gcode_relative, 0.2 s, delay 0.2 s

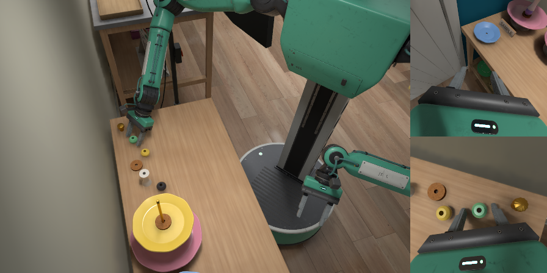R 519 -542 20, 52 -7 -85, -12 -99 1, 60. L 436 194 120, 70 17 -70, 23 -97 -1, 59. Base. Camera 956 170 1051, -48 -37 -79, -62 79 1

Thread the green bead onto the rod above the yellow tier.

T1 G91 G1 X0.5 Y0.5 Z-0.5 A0.0 B0.0 C0.0 S7.9
